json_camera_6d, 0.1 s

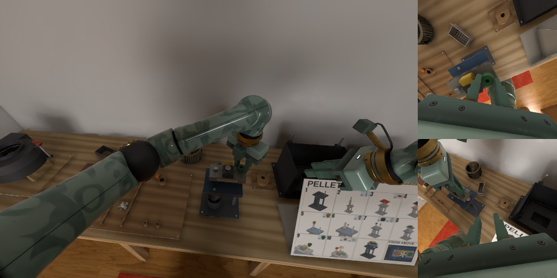R 283 83 429, -40 22 89, 79 -42 46, 27. L 108 90 526, 0 74 68, 69 49 -53, 27. Base. Camera 699, 0 -74 -67
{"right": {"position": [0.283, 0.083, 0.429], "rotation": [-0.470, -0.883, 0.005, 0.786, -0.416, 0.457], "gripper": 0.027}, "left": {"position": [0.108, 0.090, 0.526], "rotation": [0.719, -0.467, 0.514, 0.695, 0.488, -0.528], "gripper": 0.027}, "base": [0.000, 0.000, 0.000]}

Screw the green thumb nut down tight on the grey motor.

{"right": {"position": [0.283, 0.083, 0.429], "rotation": [-0.470, -0.882, 0.005, 0.786, -0.416, 0.457], "gripper": 0.027}, "left": {"position": [0.109, 0.088, 0.525], "rotation": [0.968, -0.168, 0.186, 0.250, 0.656, -0.712], "gripper": 0.019}, "base": [0.000, 0.000, 0.000]}
